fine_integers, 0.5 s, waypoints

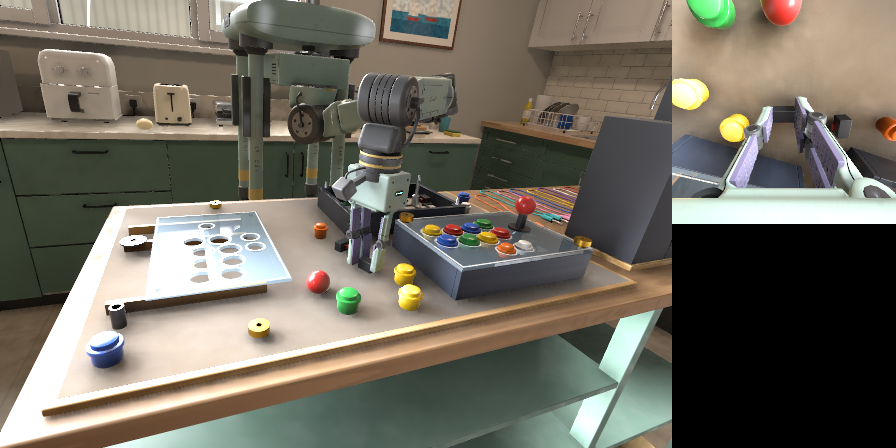R 768 -84 34, 0 -1 -100, -94 -34 0, 27. Base. Camera 1235 -357 305, -85 38 -38, 38 92 8
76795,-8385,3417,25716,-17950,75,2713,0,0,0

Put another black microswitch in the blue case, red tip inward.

76608,-8152,5610,25814,-17853,-57,1701,-17,2,0
